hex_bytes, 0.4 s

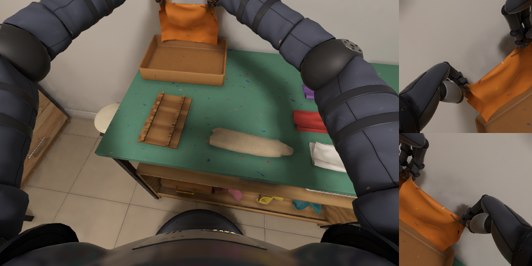R 41 278 709, 2 86 52, -3 -52 86, 0, tips 12 48 123, 21 47 125, 1 52 128, -13 47 122, -28 49 109. L -127 279 731, 11 86 51, -25 52 -82, 0, tips 13 -47 121, 19 -57 127, 3 -55 125, -13 -48 122, -28 -51 110. Base. Head 0 58. Camera 1260, 0 85 53, 100 0 0

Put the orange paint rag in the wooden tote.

7F07DF9367ED8007FFFFF8008008008008008008008008008008008008008008007F281893281F80B800FFF800800800800800800800800800800800800800800800800800800800800
